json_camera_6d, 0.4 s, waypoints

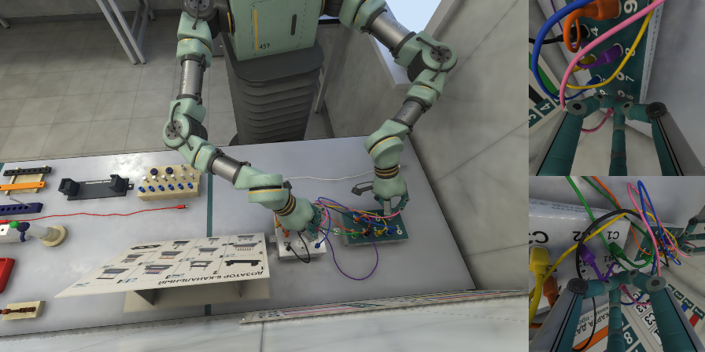R 141 150 667, 59 52 62, 75 -7 -65, 2, tips 0 -4 141, 11 3 144, -11 3 144. L 395 113 728, 35 81 47, -45 -30 84, 1, tips 0 3 140, 12 -3 144, -10 -2 144. Base. Camera 777, 0 -45 -89
{"right": {"position": [0.141, 0.150, 0.667], "rotation": [0.295, -0.853, 0.431, 0.755, -0.068, -0.652], "gripper": 0.002, "thumb": [0.000, -0.004, 0.141], "index": [0.011, 0.003, 0.144], "middle": [-0.011, 0.003, 0.144]}, "left": {"position": [0.395, 0.113, 0.728], "rotation": [-0.821, 0.508, -0.260, -0.451, -0.298, 0.841], "gripper": 0.001, "thumb": [0.000, 0.003, 0.140], "index": [0.012, -0.003, 0.144], "middle": [-0.010, -0.002, 0.144]}, "base": [0.000, 0.000, 0.000]}

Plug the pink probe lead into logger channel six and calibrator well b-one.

{"right": {"position": [0.141, 0.150, 0.667], "rotation": [0.295, -0.852, 0.431, 0.754, -0.069, -0.653], "gripper": 0.010, "thumb": [0.000, 0.007, 0.134], "index": [-0.014, -0.008, 0.127], "middle": [0.013, -0.008, 0.126]}, "left": {"position": [0.395, 0.115, 0.733], "rotation": [-0.821, 0.508, -0.260, -0.452, -0.299, 0.841], "gripper": 0.010, "thumb": [0.000, -0.006, 0.134], "index": [-0.012, 0.007, 0.127], "middle": [0.015, 0.009, 0.127]}, "base": [0.000, 0.000, 0.000]}
